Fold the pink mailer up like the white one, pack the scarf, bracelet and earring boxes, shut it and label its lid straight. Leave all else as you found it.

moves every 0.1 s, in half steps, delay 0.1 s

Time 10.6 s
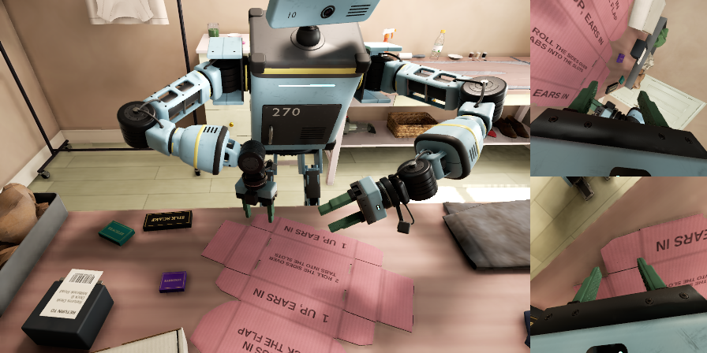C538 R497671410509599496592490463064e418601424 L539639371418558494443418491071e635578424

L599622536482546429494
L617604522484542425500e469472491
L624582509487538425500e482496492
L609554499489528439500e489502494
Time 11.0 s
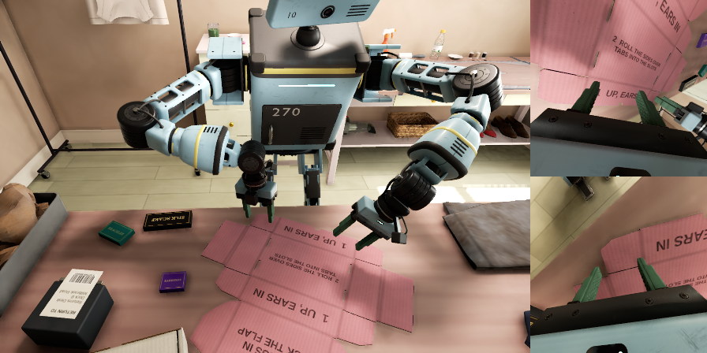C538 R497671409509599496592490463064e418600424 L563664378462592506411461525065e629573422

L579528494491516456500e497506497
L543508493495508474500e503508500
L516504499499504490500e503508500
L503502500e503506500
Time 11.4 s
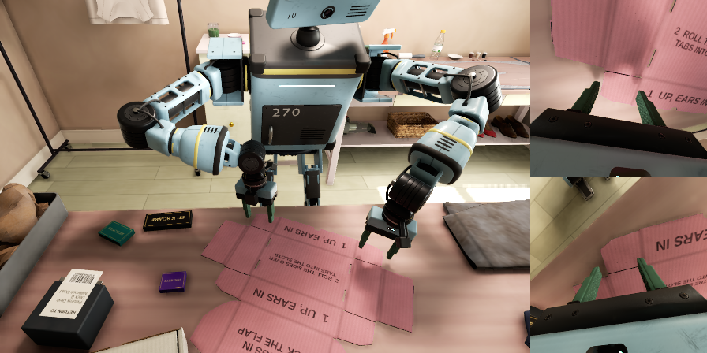C538 R498671409509599496592490463064e418601424 L578669377490599504408489537065e629575422

Le499502499
hold
hold
R501502501 L500502500
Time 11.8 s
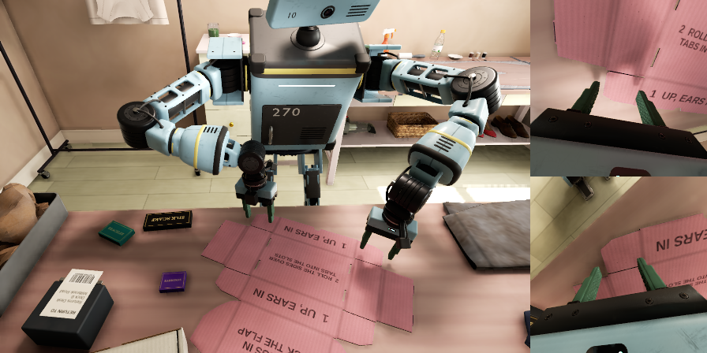C538 R498671409509599496592490463064e418601424 L578669377490599504408489537065e629575422

R498512504 L501514499
R496522507 L503524497
R498524504 L500526500
R503520500 L497520500
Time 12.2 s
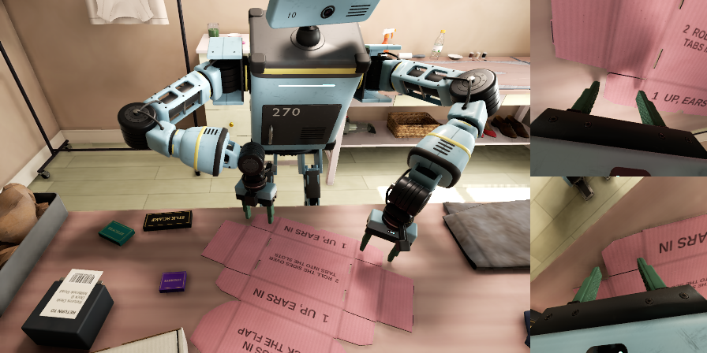C538 R497674411509599496592490463064e418603424 L578673376490599504408489537065e629577421

R504512499 L496514501
R504508499 L494508503
R507506499 L494506503
R509504497 L494506503500500500500
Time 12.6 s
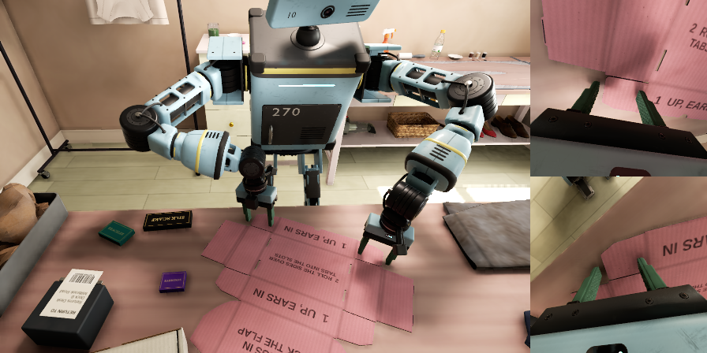C538 R498676410508600496592491463065e420603424 L577675377490599504408490537066e628578421

L494504503500500500497
L494504503
R506502497
L497504503503500503497
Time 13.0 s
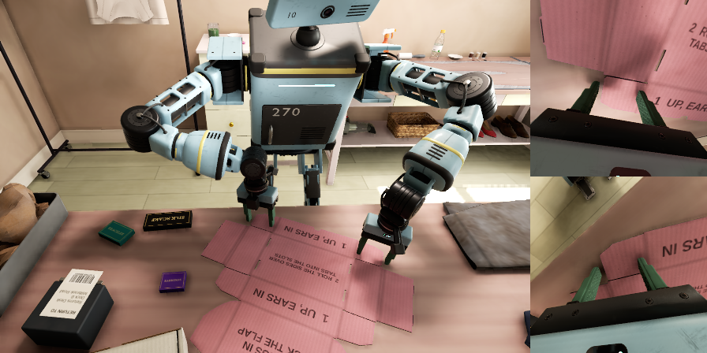C538 R498676410508600497592492463065e420603423 L577675377492600503408491537066e627578420

L497504503503500503497
L497504503500500503497
hold
hold
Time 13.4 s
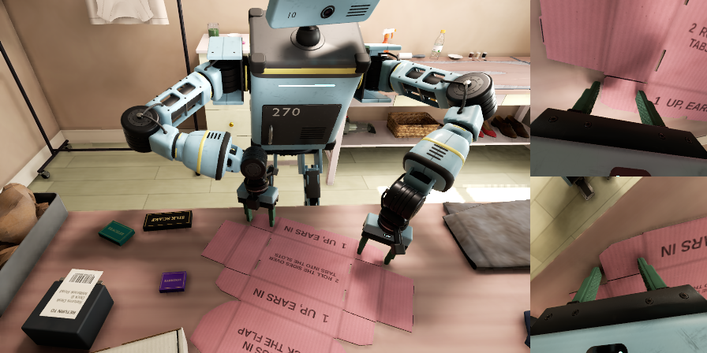C538 R498676410508600497592491463065e420603423 L577675377491600503408491537063e627578421

hold
R510502496 L493502504
R514502495 L487502507e501512499
R513500493 L487502504e506516500
R510500496 L491500505501500501500e507514502
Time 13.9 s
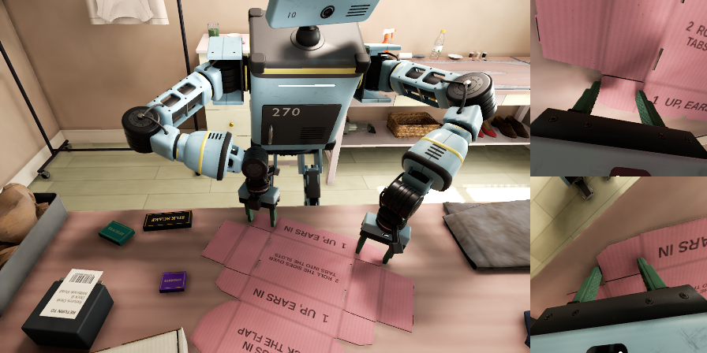C538 R500676410508600497592491463066e422604422 L576675378491600503408491537064e628579421

R506498500499496496500 L494498517501498501500e517512506
R503494506499492496500 L495496530501494504500e528508512
R500494511499488496500 L496498548501488504500e531500515
R498496516497486497500 L497496561501484504500e533496518
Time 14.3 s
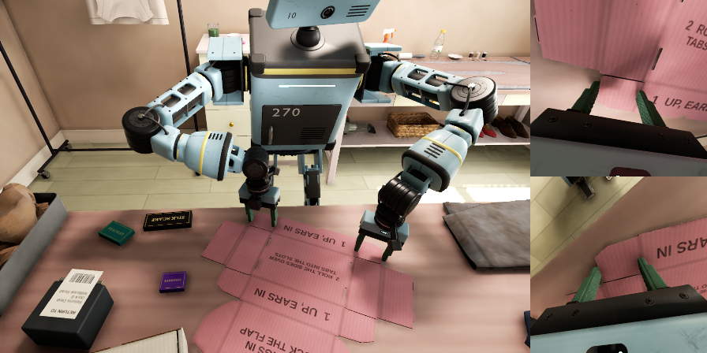C538 R499676411508600498594491466066e420603423 L576675382491600503406491534065e633580423

R498498518497484497500 L495498568503484503500e539506521
R498498518499482496500 L495500568503484503500e535506519
R498496516499482496500 L494498566501484504500e533502521
R500498514500482497500 L494498566500484503500e535512522
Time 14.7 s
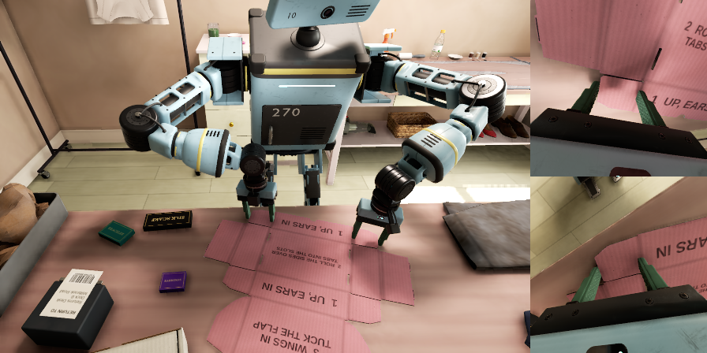C538 R497676415509600498597491478066e418603425 L577675395491600502403491522065e640580427

R501498516500482497500 L494498566501484501500e529516519
R501498516499482496500 L492500565503482503500e522506515
R502498514499482496500 L491500563501482504500
R502498514499484496500 L490498565501484504500
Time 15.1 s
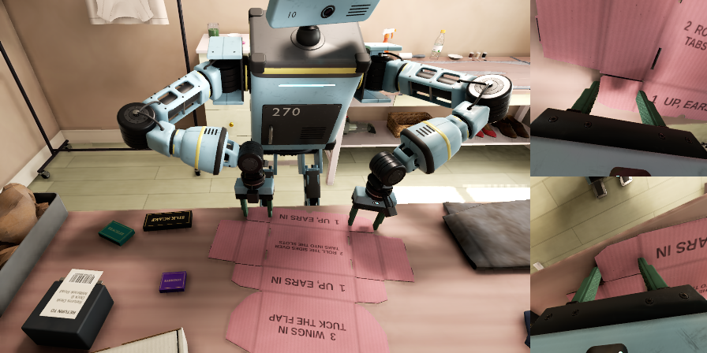C538 R496676418509600500599491491066e417602426 L577675409491600500401491509065e646582431

R504496516499482496500 L490498565501484504500
R505498514500482497500 L490500562501484504500
R505498511500486497500 L490498551501486504500e510504507
R505498509499490496500 L492498538501490504500
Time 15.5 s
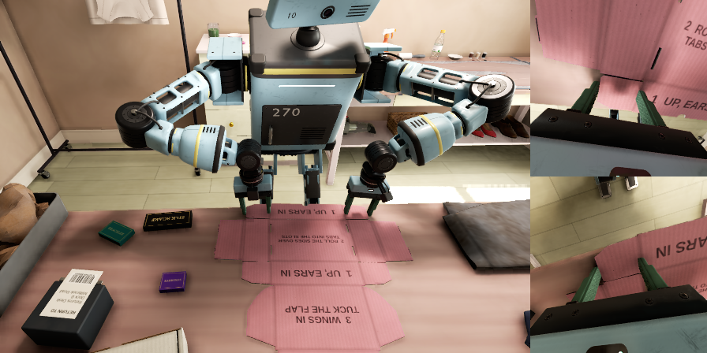C538 R495676421509600501600491503067e416602426 L576675422491600499400491497065e648583433

R498498504499494496500 L499498523500494503500
R491496503 L508496509e522510518
R490480501 L511480500e525508523
R496462501501502499500 L506464497501500501504e521492519
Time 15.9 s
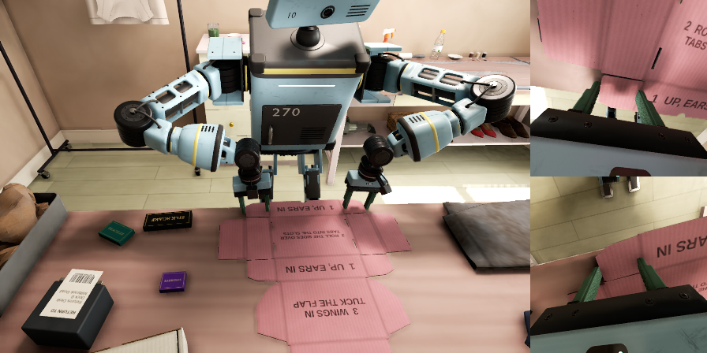C538 R493675422510599501599490506064e413600428 L577674426490599499401490493063e652584436

R514460503499514499500 L488460481501500499500
R531468507497530497504 L471468461500500497507
R545482507497544494500 L458482444502500496500
R558496509497554494500 L448494433502500496504
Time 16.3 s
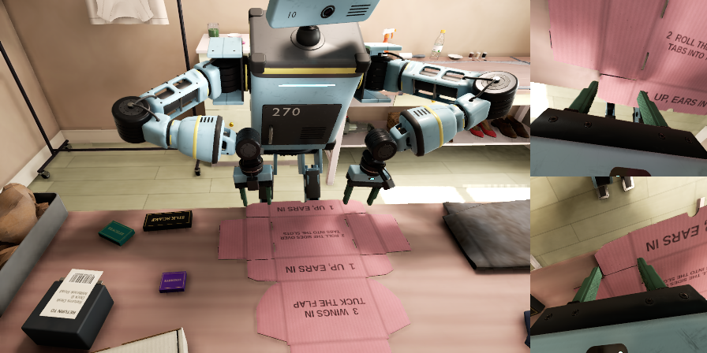C538 R498667423512599497599488491068e417600425 L574666420491600499401491494070e647581432

R562502510496558496500e559524461 L443500427500500494500
R560502512495558494504e562524464 L443502427500500494504
R559502510496558493500 L444502429499500496500
R559502510496558493500 L444500429499500496504
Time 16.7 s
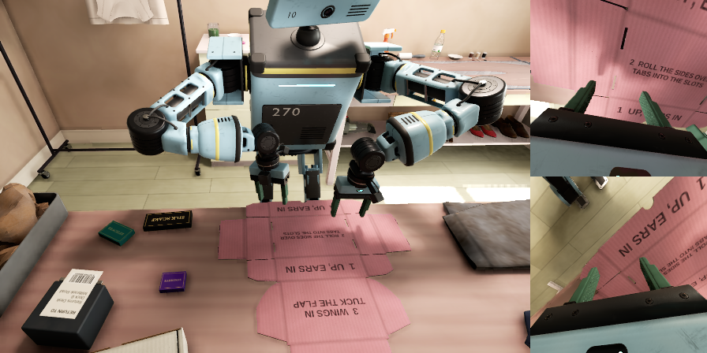C538 R511667425512599489585484451072e431606417 L561666404495600500400495493078e631582422

R560500512496558493500 L446500428500500494500e423504468
R560500512496558493505 L446500430499500496500
R558502512496556496500 L456500445499500496500
R558502512495558494500 L469500461
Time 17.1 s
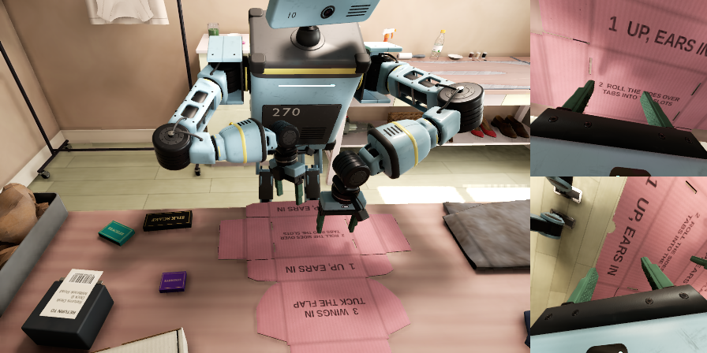C538 R524667427510598480556478420077e449614413 L549666389499600500400499493082e615583416

R558502512496558493500 L485500478
R556502513497556494503e585516494 L496500493499500499503
R545500510496544496500e572490489
R531500507497530497500e551478490 L500500500
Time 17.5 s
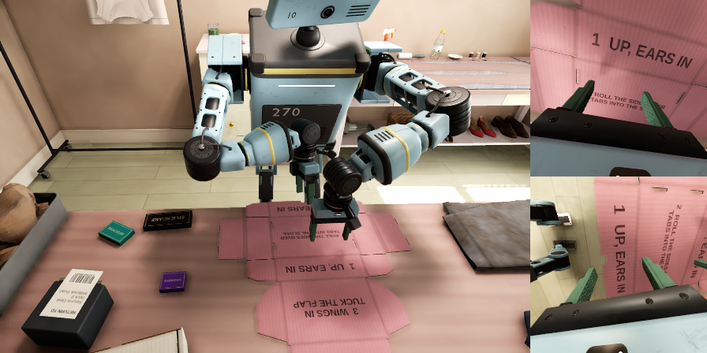C538 R536668430504597474517474405080e466618412 L546666385501600500400501494085e612584415

R516500502499516499500e526486495
R506500500499508499500e510496499
hold
hold
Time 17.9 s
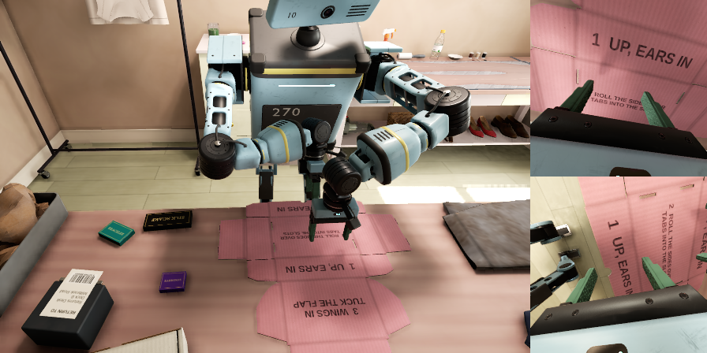C538 R539668430502596472506472404080e470616411 L546666385501600500400501493085e612584415

R497536491500498500500 L500532503
R496568479 L497562506
R498554472 L497560506
R499518470 L499534499
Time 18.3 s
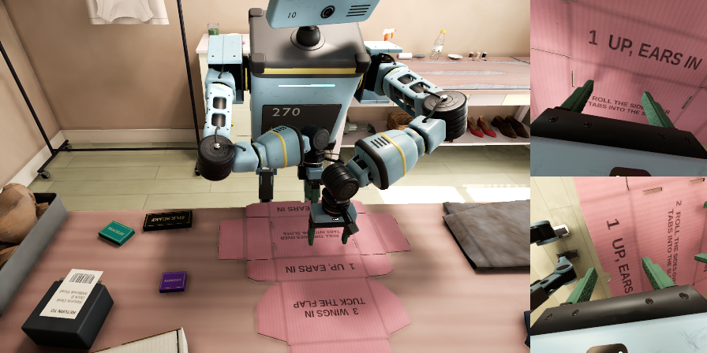C538 R539677427502596472507472404080e467619412 L546675386501600500400501493085e610590415

R501498480 L500516500
R502488490
R502480490 L501516501501500501500
R500474489
